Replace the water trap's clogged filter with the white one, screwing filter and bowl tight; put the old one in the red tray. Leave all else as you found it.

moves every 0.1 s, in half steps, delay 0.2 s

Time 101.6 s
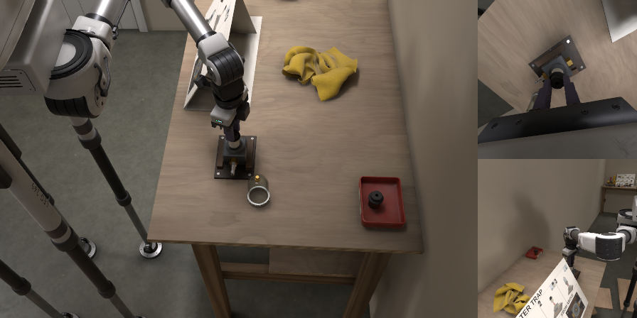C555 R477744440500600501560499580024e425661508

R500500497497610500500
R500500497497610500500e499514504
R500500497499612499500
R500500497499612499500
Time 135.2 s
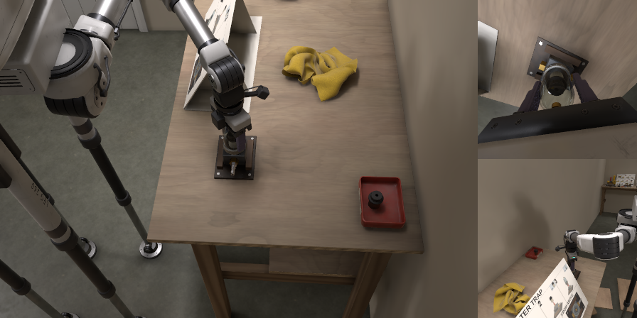C555 R477750440500600500562500422060e427661508

R500500500500394500500
R500500500500396500500
R500500500500396500500e497510503
R500500500501396501500
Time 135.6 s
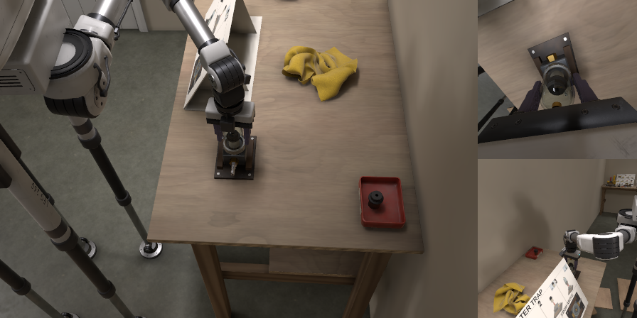C555 R477750440500600500599500489060e427661508

R500500500501396501500
R500500500500396500500
R500500500500396500500
R500500500500394500500
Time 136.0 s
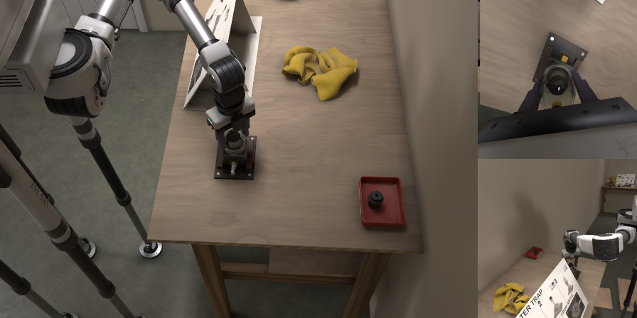C555 R477750440500600500578500562060e427662508

R500500500501394501500
R500500500501396501500
R500500500500396500500
R500500500500396500500
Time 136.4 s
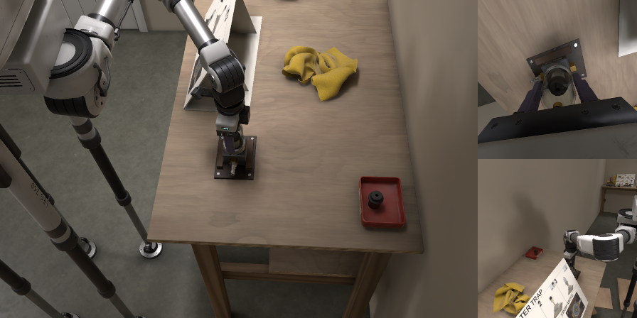C555 R477750440500600500501500600060e427662508

R500500500500396500500
R501500499501396501500
R500500500501396501500
R500500500501394501500
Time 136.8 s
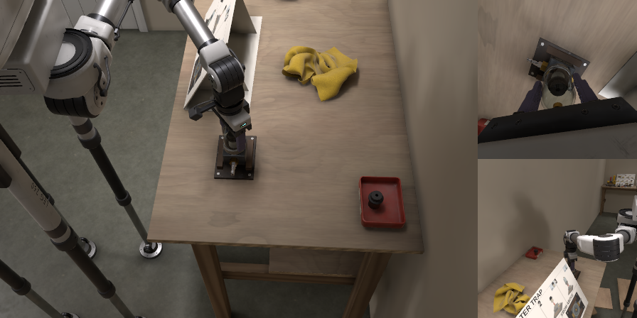C555 R477750440500600500430500572060e427663508

R500500500500394500500e497510503
R500500500500396500500
R500500500500420500500
R500500500501460501500
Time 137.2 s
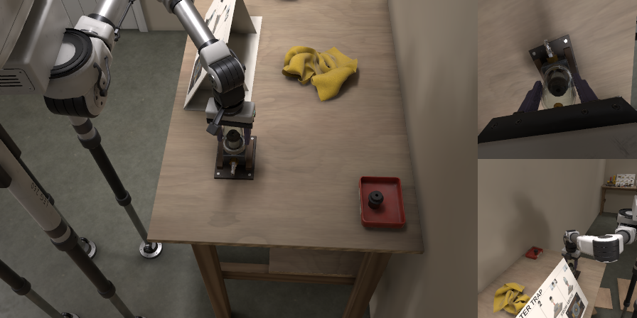C555 R477750440500600500400500501060e426664509

hold
R501500501500500500500
R500500500500502500481
R500500500
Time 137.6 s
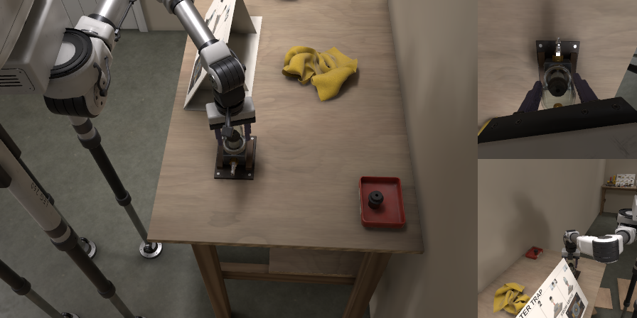C555 R477750440500600500401500484060e427664509

R500500500500500500500
hold
hold
hold
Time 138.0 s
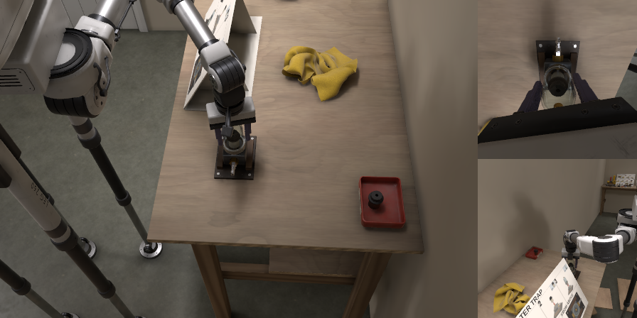C555 R477750440500600500401500484053e427664509

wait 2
R500500500500544500500
R500500500499588499500
R500502500499604499500
R501502501499606499500
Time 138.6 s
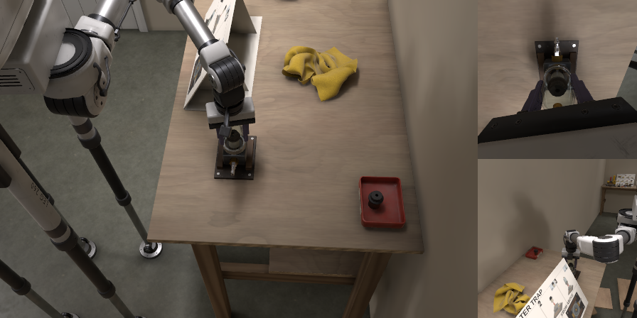C555 R477750440500600500400500506051e427663508

R503502500497606500500
R503502500497606500500e496502501
R503502500497606500500
R504502499497606500500
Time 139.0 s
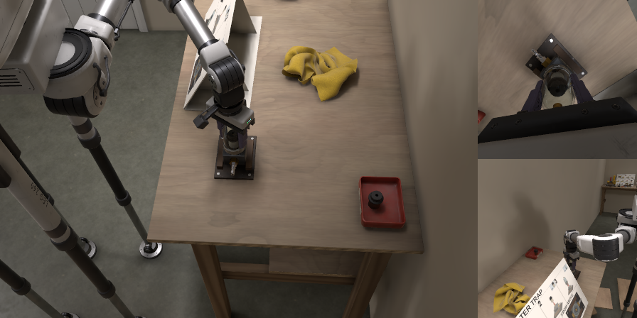C555 R477750440500600501434499575051e427662508

R504502499497606500500
R503502497497606500500
R503502497497606500500
R503502497496606501500
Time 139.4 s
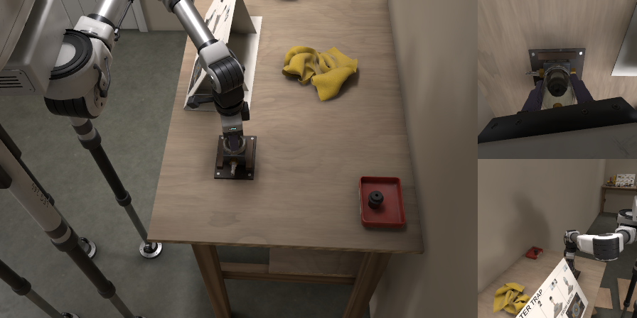C555 R477750440500600501498499600051e427662508

R504502496496606501500
R503502494496606501500
R503502494496608501500
R503502494496608501500
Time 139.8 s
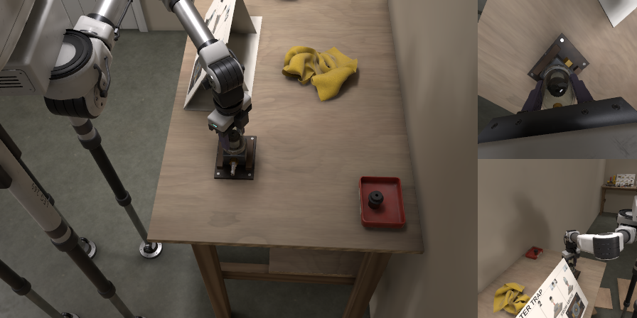C555 R477750440500600502570499572051e427661508

R500502494496606501500
R500502494496606501500
R500502494497606503500e503510503
R500502494497606503500
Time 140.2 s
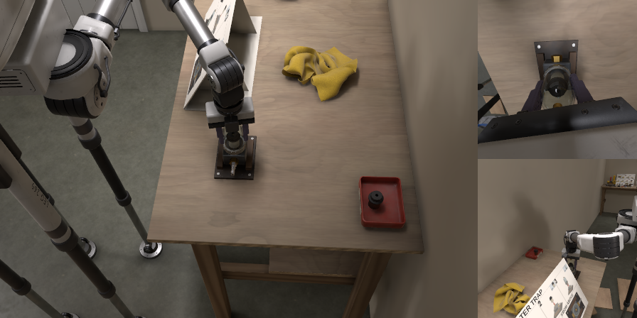C555 R477750440501600501600499500051e427661508

R499502493497606503500
R497502494497606503500
R497502494497606503500
R497502494499606501500
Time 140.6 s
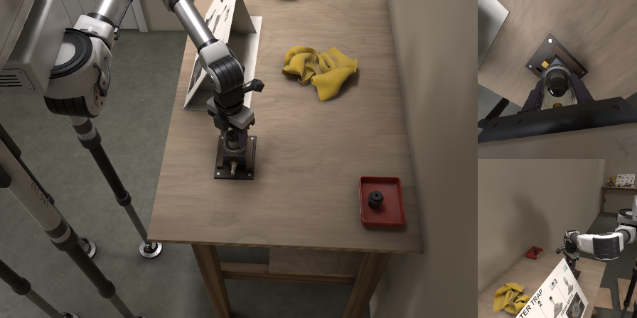C555 R478750440501600501570500429051e427661508

R499502496499606501500
R497502497499602501500
R497502497499578501500
R497500497499552501500
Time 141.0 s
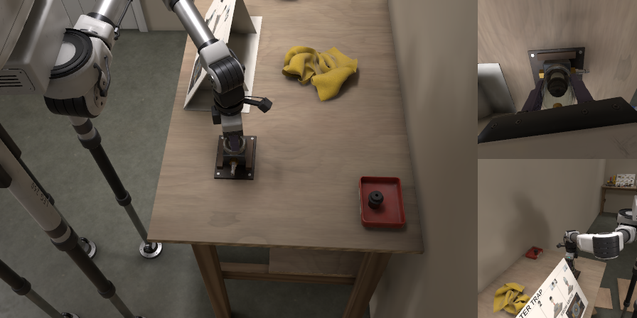C555 R478750440501600500489501401051e427660508

R497500497499526501500
R499500496499512501500
hold
hold
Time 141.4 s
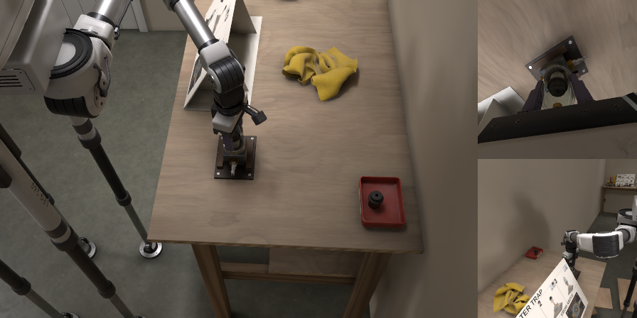C555 R477750440501600501462501408051e427660507

R500500497499510501521
hold
hold
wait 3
R499492501500502500504
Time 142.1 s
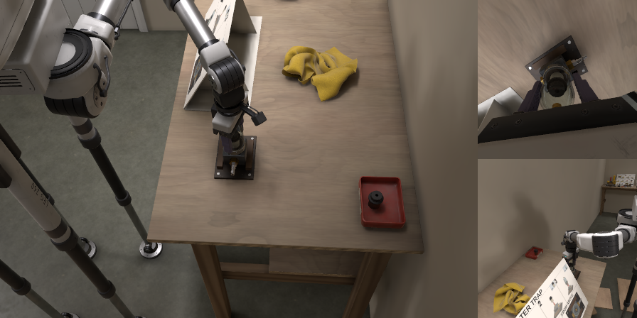C555 R477750440500600501459501409068e428660507

R499476501
R500452500500500500508e482482501
R500426500e473470498
R501410501500500500508e469478503
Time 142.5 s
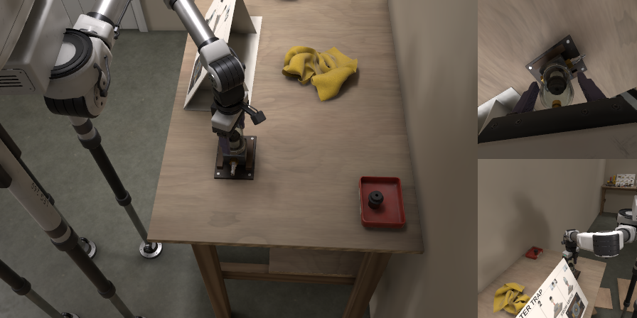C555 R477748440500600500458500409076e427658507

R501400501e472492505
R501400501500500500506e476492504
R501404501e487504504
R500420500e494506503
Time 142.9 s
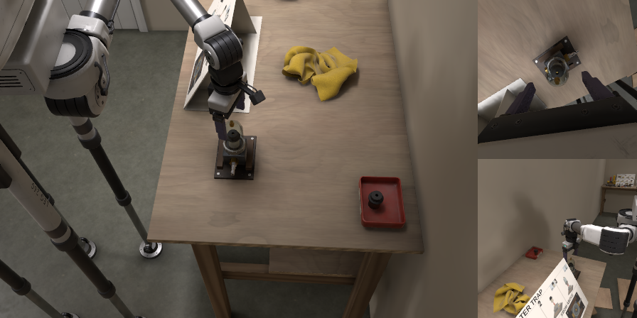C555 R477729440501600500458500409092e420654508

R501442501
R501466501
hold
R500498500499500501503
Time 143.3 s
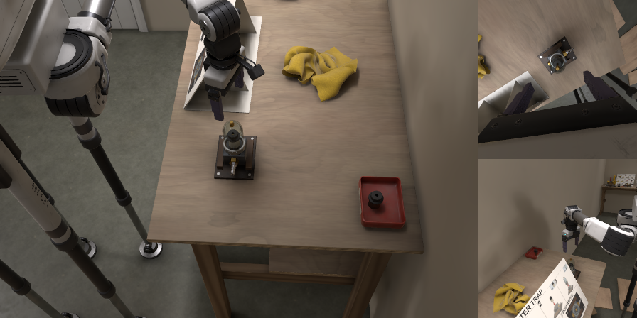C555 R477712440501600500458500409098e418654508

hold
hold
hold
hold
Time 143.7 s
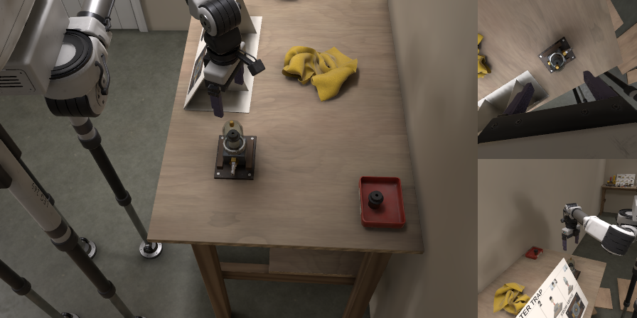C555 R477710440500600499457499409098e418653508

hold
hold
hold
hold
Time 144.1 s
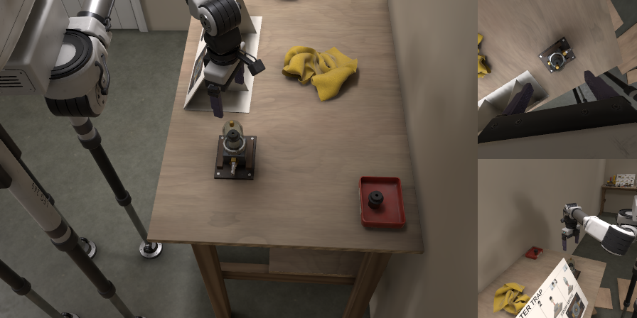C555 R477710440500600499458499409101e418653508

hold
hold
hold
hold
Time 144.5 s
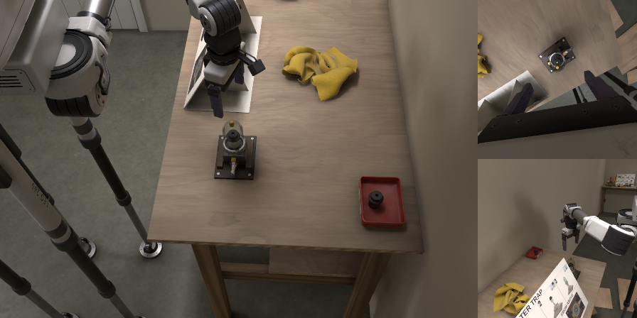C555 R477710440500600499458499409101e418653508

done
